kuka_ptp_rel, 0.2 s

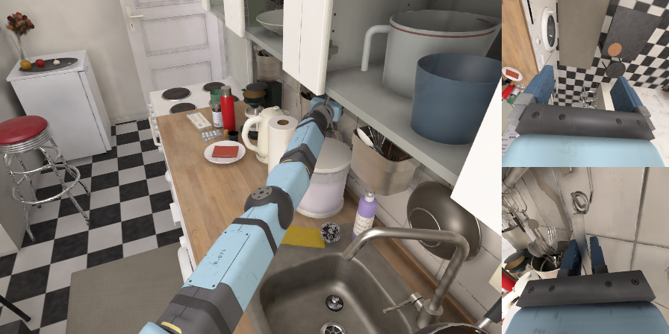R joints 92 50 -110 11 -16 -15 -54, 739 -998 385, 62 -78 11, -78 -62 -4, 18. L joints 152 2 -122 66 -25 99 -129, 512 -15 644, 0 0 -100, 0 100 0, 94. Torso joints 363. Camera -119 -410 846, 77 -25 -59, -34 -94 -4

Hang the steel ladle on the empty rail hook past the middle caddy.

R: PTP_REL {A1 0.14, A2 1.19, A3 -0.61, A4 1.45, A5 -4.72, A6 1.27, A7 4.76}
R: GRIP(0.0)
L: PTP_REL {A1 -0.09, A2 -0.09, A3 0.00, A4 -0.14, A5 -0.01, A6 0.04, A7 -0.03}
